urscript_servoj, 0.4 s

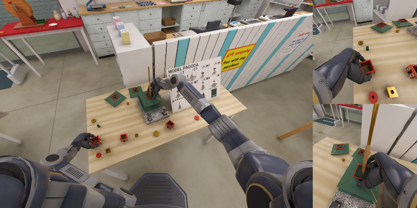R joints 10 54 -52 54 65 -52 8, 624 47 121, -19 45 -87, 91 41 1, 42, tips 15 7 125, 15 84 126, 6 44 64, -10 42 57, -22 41 51. L joints 86 -13 -19 106 40 -78 -29, 341 363 24, 26 -43 -86, -85 -53 0, 28, tips 15 -17 124, 15 -75 125, 6 -44 74, -10 -40 66, -22 -39 59. Torso joints 566. Base. Camera 108 2 680, 62 1 -79, 1 -100 0
servoj([0.1679, 0.9503, -0.9119, 0.9344, 1.1286, -0.9148, 0.1334]) # right
rq_move(143) # right
set_thumb([0.015, 0.007, 0.125]) # right
set_index([0.015, 0.084, 0.126]) # right
set_middle([0.006, 0.044, 0.064]) # right
set_ring([-0.010, 0.042, 0.057]) # right
set_little([-0.022, 0.041, 0.051]) # right
servoj([1.5004, -0.2196, -0.3368, 1.8415, 0.6914, -1.3570, -0.4983]) # left
rq_move(182) # left
set_thumb([0.015, -0.017, 0.124]) # left
set_index([0.015, -0.075, 0.125]) # left
set_middle([0.006, -0.044, 0.074]) # left
set_ring([-0.010, -0.040, 0.066]) # left
set_little([-0.022, -0.039, 0.059]) # left
set_torso([0.566])
set_base([0.000, 0.000, 0.0000])

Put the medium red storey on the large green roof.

servoj([0.1709, 0.9515, -0.9113, 0.9389, 1.1282, -0.9186, 0.1352]) # right
rq_move(110) # right
set_thumb([0.015, -0.001, 0.125]) # right
set_index([0.015, 0.094, 0.126]) # right
set_middle([0.006, 0.044, 0.074]) # right
set_ring([-0.010, 0.041, 0.062]) # right
set_little([-0.021, 0.039, 0.059]) # right
servoj([1.5001, -0.2189, -0.3365, 1.8446, 0.6912, -1.3599, -0.4958]) # left
rq_move(226) # left
set_thumb([0.016, -0.032, 0.122]) # left
set_index([0.017, -0.059, 0.122]) # left
set_middle([0.006, -0.044, 0.068]) # left
set_ring([-0.010, -0.040, 0.060]) # left
set_little([-0.020, -0.040, 0.055]) # left
set_base([0.000, 0.000, -0.0001])
